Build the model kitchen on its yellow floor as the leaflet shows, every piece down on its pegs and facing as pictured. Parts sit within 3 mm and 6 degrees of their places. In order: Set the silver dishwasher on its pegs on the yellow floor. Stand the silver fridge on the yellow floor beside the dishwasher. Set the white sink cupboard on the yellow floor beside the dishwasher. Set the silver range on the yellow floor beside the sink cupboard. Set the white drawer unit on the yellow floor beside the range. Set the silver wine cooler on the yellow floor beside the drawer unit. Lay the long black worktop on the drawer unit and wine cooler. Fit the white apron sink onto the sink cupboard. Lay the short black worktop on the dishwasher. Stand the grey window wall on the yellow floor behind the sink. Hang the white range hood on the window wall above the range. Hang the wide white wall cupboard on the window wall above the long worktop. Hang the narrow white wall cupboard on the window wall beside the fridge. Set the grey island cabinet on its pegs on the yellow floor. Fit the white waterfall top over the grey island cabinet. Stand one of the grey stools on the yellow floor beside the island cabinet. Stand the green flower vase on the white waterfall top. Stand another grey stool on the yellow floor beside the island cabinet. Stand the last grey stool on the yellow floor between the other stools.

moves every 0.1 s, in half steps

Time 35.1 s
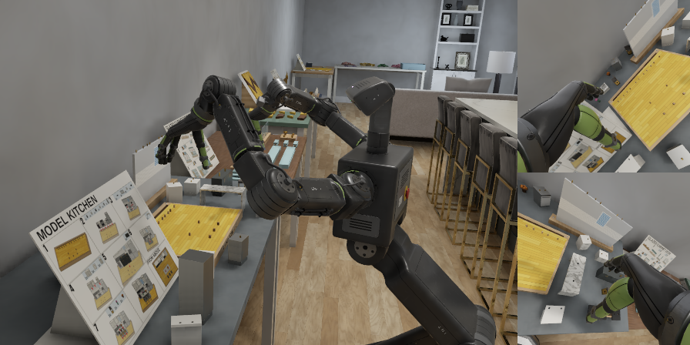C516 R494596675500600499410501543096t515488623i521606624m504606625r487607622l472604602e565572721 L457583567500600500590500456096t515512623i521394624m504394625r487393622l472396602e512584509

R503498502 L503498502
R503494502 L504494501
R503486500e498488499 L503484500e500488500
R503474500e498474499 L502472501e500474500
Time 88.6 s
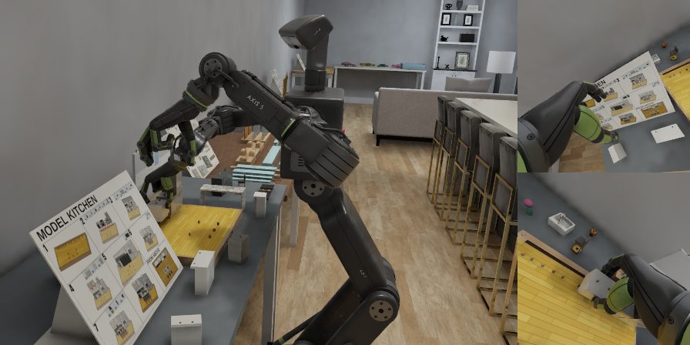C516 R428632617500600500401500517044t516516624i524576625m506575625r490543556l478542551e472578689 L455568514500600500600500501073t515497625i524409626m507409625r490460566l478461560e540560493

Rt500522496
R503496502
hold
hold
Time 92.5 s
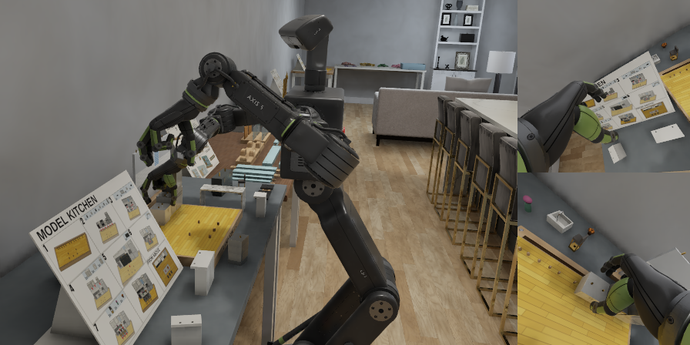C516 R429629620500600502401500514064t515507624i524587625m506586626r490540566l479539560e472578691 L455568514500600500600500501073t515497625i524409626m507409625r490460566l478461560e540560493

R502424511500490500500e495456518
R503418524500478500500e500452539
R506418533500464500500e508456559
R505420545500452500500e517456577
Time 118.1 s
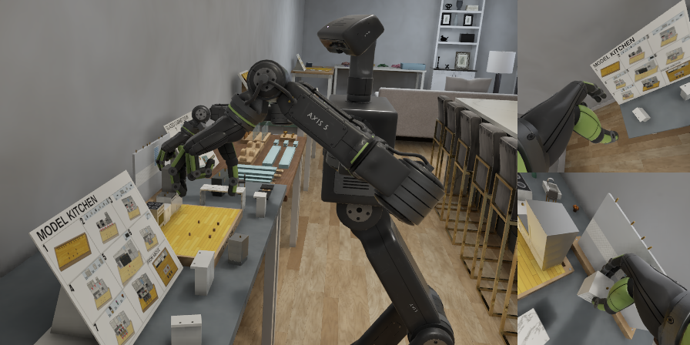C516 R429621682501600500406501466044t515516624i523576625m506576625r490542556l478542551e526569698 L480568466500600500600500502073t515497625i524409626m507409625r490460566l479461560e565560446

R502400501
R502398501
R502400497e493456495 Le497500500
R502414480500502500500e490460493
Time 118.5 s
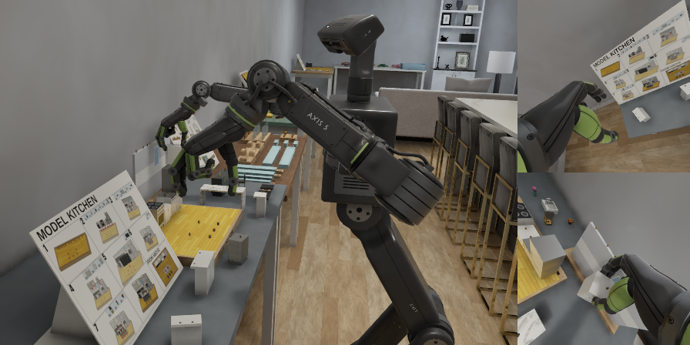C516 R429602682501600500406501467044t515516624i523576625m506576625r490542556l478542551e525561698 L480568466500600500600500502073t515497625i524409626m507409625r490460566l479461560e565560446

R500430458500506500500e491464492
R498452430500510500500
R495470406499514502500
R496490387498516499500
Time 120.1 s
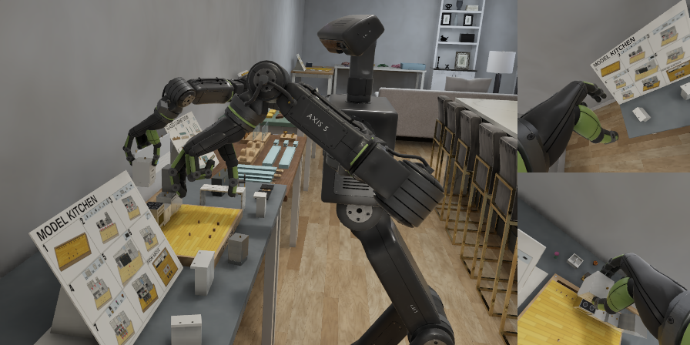C516 R423593589501600500401501515044t515516624i523575625m506576625r490542556l478542551e495547648 L480568466500600500600500502073t515497625i524409626m507409625r490460566l479461560e565560446

R501570484499502502500
R503584495
R503586500
R502584501
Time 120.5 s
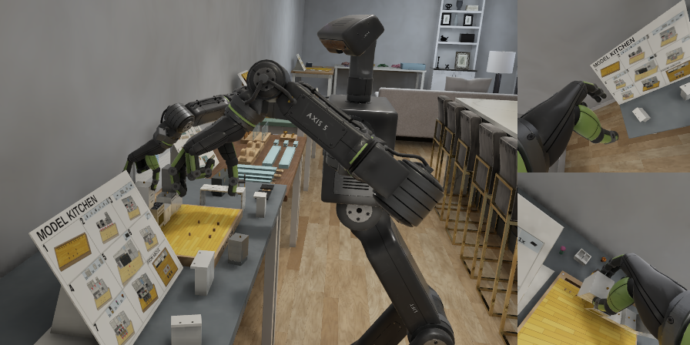C516 R423610587500600500401500516044t514516624i523575625m506576625r490543556l478542551e494557646 L480568466500600500600500502073t515497625i524409626m507409625r490460566l479461560e564560446

R504576501e495536489
R504564501
R503546502
R503526502
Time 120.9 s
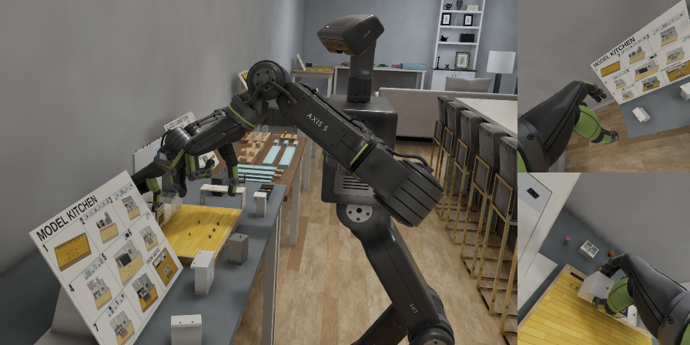C516 R423624586500600500401500516044t514516624i523575625m506576625r490543556l478542551e493564646 L480568466500600500600500502073t515497625i524409626m507409625r490460566l479461560e565560446

R502510504
hold
R502498501500502500500
Rt502522496
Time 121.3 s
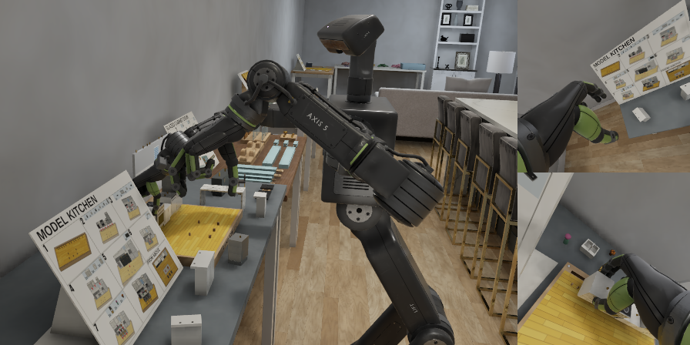C516 R423627587500600500401500516044t514516624i523575625m506576625r490543556l478542551e493565645 L480568466500600500600500502073t515497625i524409626m507409625r490460566l479461560e565560446

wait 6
R503496502
hold
hold
R504496505
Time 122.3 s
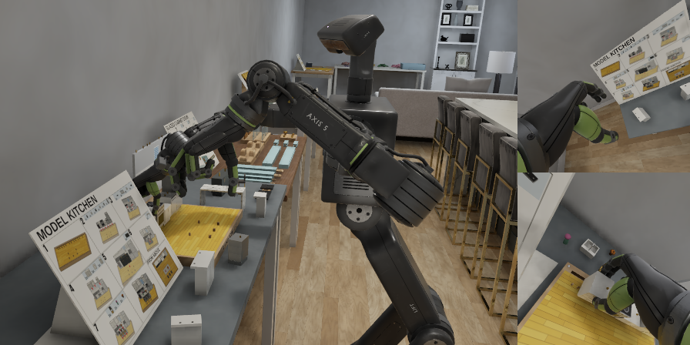C516 R423627587500600500401500517044t514516624i523575625m506576625r490543556l478542551e493565645 L480568466500600500600500502073t515497625i524409626m507409625r490460566l479461560e565560446

hold
R504498508
R506500509500502500500
R506500509t503523496
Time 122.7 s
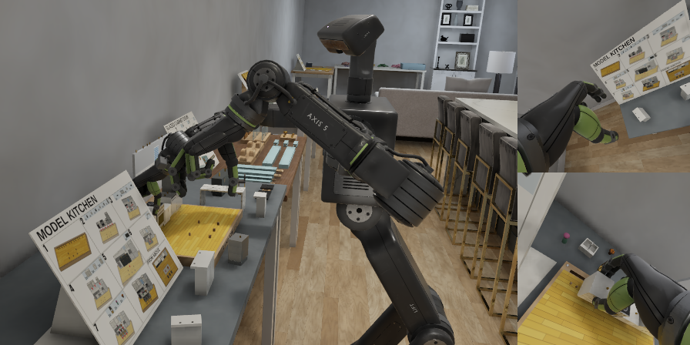C516 R424627588500600500401500517044t514516624i523575625m506576625r490543556l478542551e494565647 L480568466500600500600500502073t515497625i524409626m507409625r490460566l479461560e565560446

R506502509502502501500
R504502508
R502504504
R500504503
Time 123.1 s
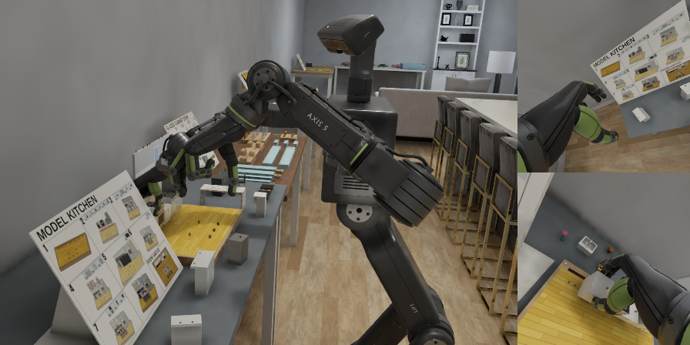C516 R424628589500600501402500518044t515516624i523575625m506576625r490543556l478542551e494566647 L480568466500600500600500502073t515497625i524409626m507409625r490460566l479461560e565560446

R500506503
R502506504
R503508502
R503506502
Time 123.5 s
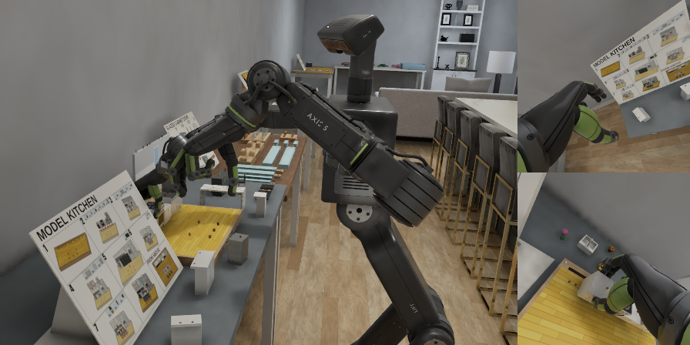C516 R424630589500600501402500518044t515516624i523575625m506576625r490543556l478542551e494567647 L480568466500600500600500502073t515497625i524409626m507409625r490460566l479461560e565560446

R503504500
R502502501
hold
R503498502
hold
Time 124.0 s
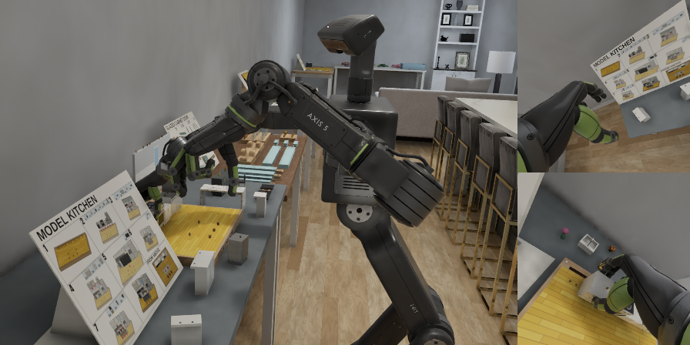C516 R424631589500600501402500518044t515516624i523575625m506576625r490543556l478542551e494567647 L480568466500600500600500502073t515497625i524409626m507409625r490460566l479461560e565560446

Rt501517497i500492498m500492498
Rt500506500i500497500m500497500
Rt500499500i500501500m500501500
Rt500497500i500503500m500503500
Rt500495500i500505500m500505500
Rt500491500i500510500m500510500r500498504l500498504
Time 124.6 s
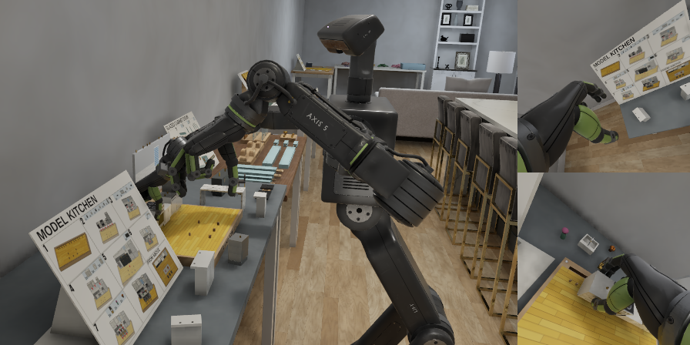C516 R424631589500600501402500518053t515512625i524580625m506580625r490543556l478542551e494567647 L480568466500600500600500502073t515497625i524409626m507409625r490460566l479461560e564560446

Rt500494500i500507500m500508500r500499503l500499503
Rt500497500m500504500r500498507l501498506
Rr500499504
Rt500501500l500500503
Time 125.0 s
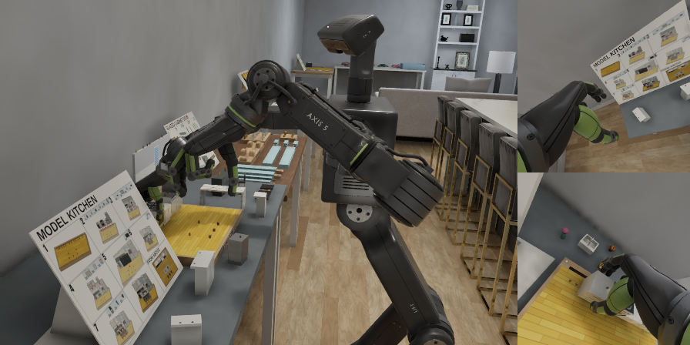C516 R424631589500600501402500518064t515507625i524586625m506586625r490541562l479539556e494567647 L480568466500600500600500502073t515497625i524409626m507409625r490460566l479461560e564560446

Rr500500502l500500502
Rr500500502l500500502
Rr500500502
Rt500499500i500501500m500501500r500500502
R502494501r500500502l501500501
R502488501
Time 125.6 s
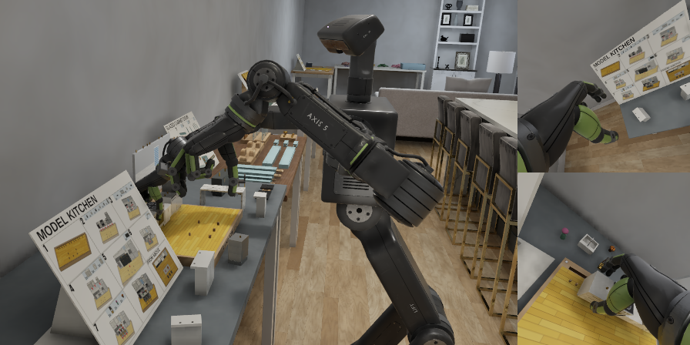C516 R424630589500600501402500518064t515507625i524586625m506586625r490540566l479539559e494567647 L480568466500600500600500502073t515497625i524409626m507409625r490460566l479461560e565560446

R504474501
R507462500500498500500
R519456497500490500500e501470513
R537458492500480500500
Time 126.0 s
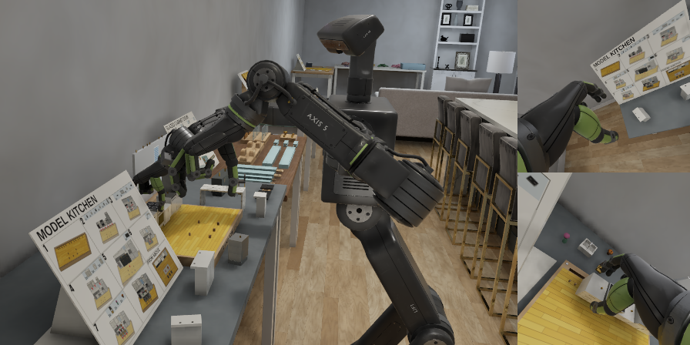C516 R427623588500600501401500513065t515507625i524587625m506587625r490540566l479539560e494563649 L480568466500600500600500502073t515497625i524409626m507409625r490460566l479461560e565560446

R561472486500466500500
R581484478500456500500
R594496473498448499500e516492550
R601502470498442499500e515496542
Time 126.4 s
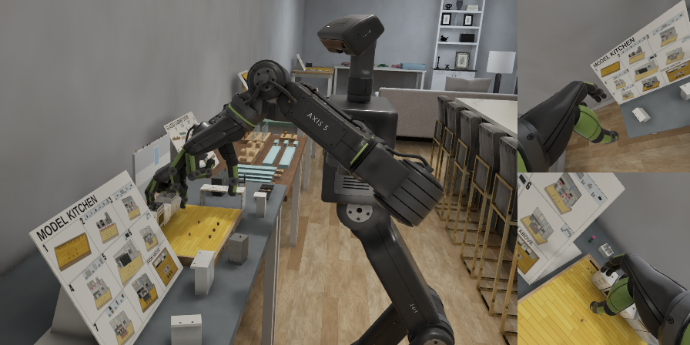C516 R444620583500600500402500478065t515507625i524587625m506587625r490540566l479539560e497560659 L480568466500600500600500502073t515497625i524409626m507409625r490460566l479461560e565560446

R604506470500440500500e516500540
R604508470500440500500e512502528
R604506470500442497500e512502525
R604506470500442497500e507502517
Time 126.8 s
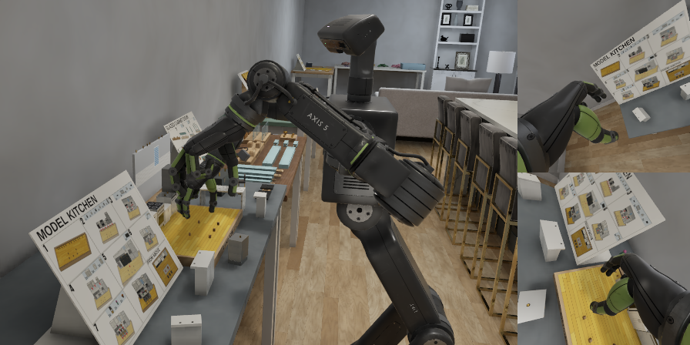C516 R467622576500600500422500438065t515507625i524587625m506587625r490540566l479539560e500560667 L480568466500600500600500502073t515497625i524409626m507409625r490460566l479461560e565560446

R603508472500442500500e506500512
R600508472500444500500e500500503
R590514475500450497500e497504498
R574516478498458499500e495504494
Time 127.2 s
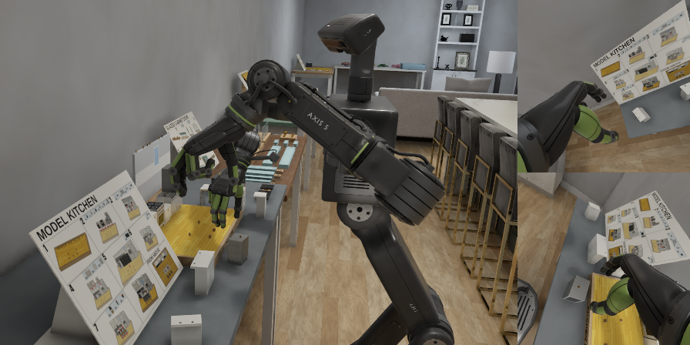C516 R487625570500600500452500412065t515507625i524587625m506587625r490540566l479539560e500560668 L480568466500600500600500502073t515497625i524409626m507409625r490460566l479461560e565560446

R551522487498470499500
R530520492500482500500
R516514499
R506508502
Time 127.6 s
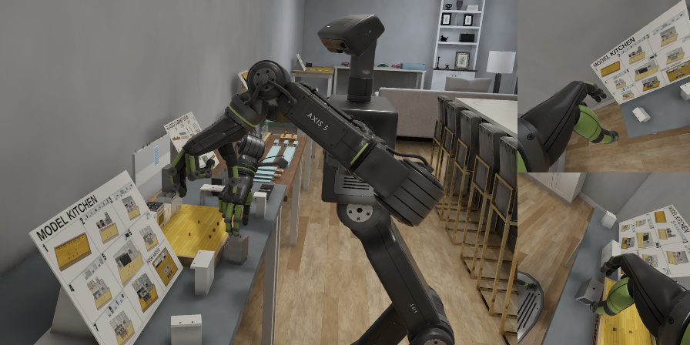C516 R492629569500600500463500407065t515507625i524587625m506587625r490540566l479539560e500563667 L480568466500600500600500502073t515497625i524409626m507409625r490460566l479461560e564560446

hold
hold
hold
R502506501t500505500i500495500m500495500
R499516502
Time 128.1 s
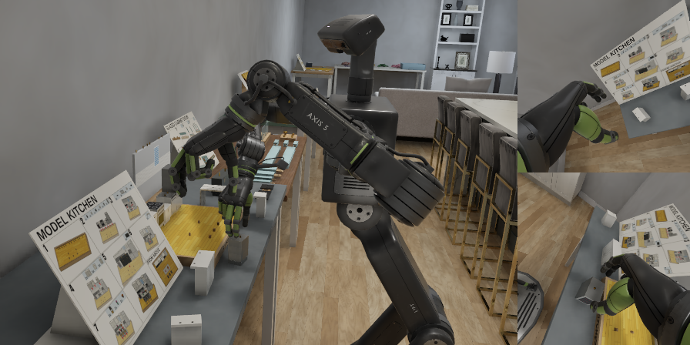C516 R492630568500600500463500407060t515509625i524584625m506584626r490540566l479539560e500563666 L480568466500600500600500502073t515497625i524409626m507409625r490460566l479461560e564560446

R499530502i500495500m500495500
R499538502500498500500t500504500i500495500m500495500
R500534503t500504500i500495500m500495500
R502522504500500500500t500504500i500495500m500495500
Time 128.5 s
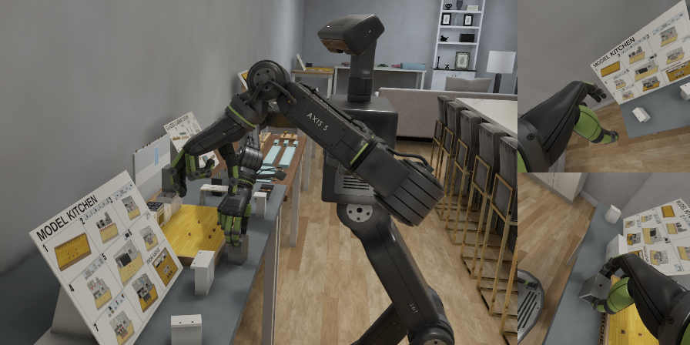C516 R492638569500600500464501407049t515514625i524578625m506578626r490540566l479539560e500569666 L480568466500600500600500502073t515497625i524409626m507409625r490460566l479461560e564560446

R502510501t500499500i500495500m500494500
R502502501t500499500i500499500m500499500
Rt500508499i500497500m500497499r500500499l500500499
Rt501519497i499495499m500495498r500500497l500500497
Rt502524495i499491498m500491497
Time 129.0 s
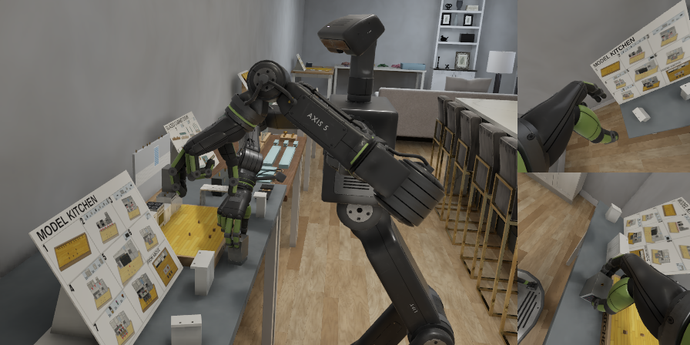C516 R492639569500600500463501407047t515514624i524576625m506576625r490540566l479539559e500570666 L480568466500600500600500502073t515497625i524409626m507409625r490460566l479461560e564560446

Rt502521496r500500497
R502496501t502522496i499488498m499488497r500500497l501500498
R502490501t501521496l501501498
R502480501r500500497l501501498
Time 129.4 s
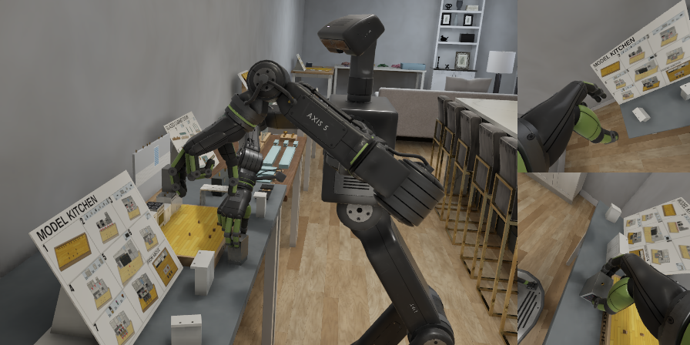C516 R492638569500600500463501407044t515516624i524576625m506576625r490540561l479540556e500570666 L480568466500600500600500502073t515497625i524409626m507409625r490460566l479461560e564560446

R502462501t501522496r500500497l500500498
R499444502500502500500e497458500
R482432505500512500500r500501497l500500498e497450500
R462430505500522500500e499450502
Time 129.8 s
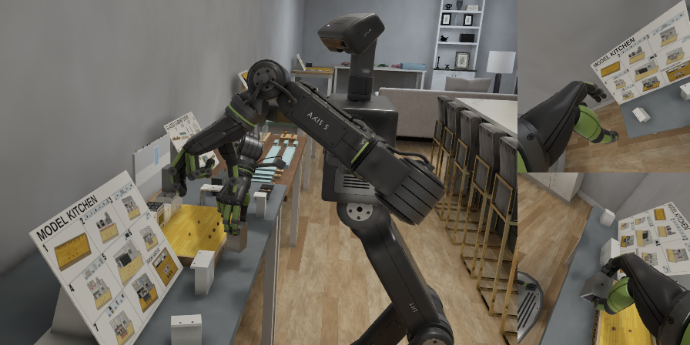C516 R491629569500600500462501408044t515516624i523576625m506575625r491540559l479540554e500562667 L480568466500600500600500502073t515497625i524409626m507409625r490460566l479461560e565560446

R437442510500536500500 Le499504502
R414452511500548500500m500489497r499501499l500501499
R399464512500558500500
R386464513500562500500e487482466
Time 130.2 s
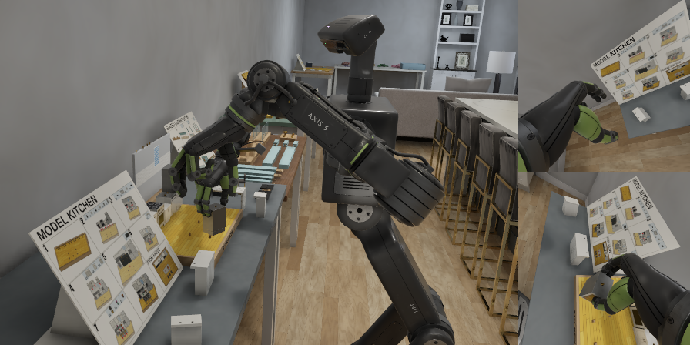C516 R472617571501600500431501428044t515516624i523576625m506575625r490542557l479541552e499556665 L480568466500600500600500502073t515497625i524409626m507409625r490460566l479461560e564560446

R386470516500564500500r500501499l500501499e485480458
R385470515500566503500e484482450
R385470515500566503500e482488439
R388468514499564502500e482490431
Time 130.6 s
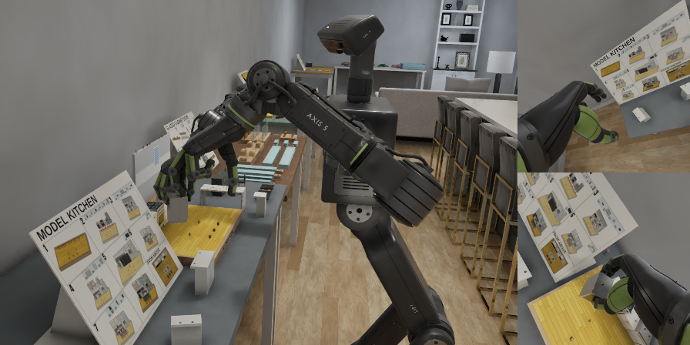C516 R446611574501600500405501469044t515516624i524575625m506575625r490542556l478542551e496553654 L480568466500600500600500502073t515497625i524409626m507409625r490460566l479461560e564560446

R392476515500560500500e483494423
R402488515502556501500e487502418
R424510511502544504500e490518427
R448536508500530503500e493544447
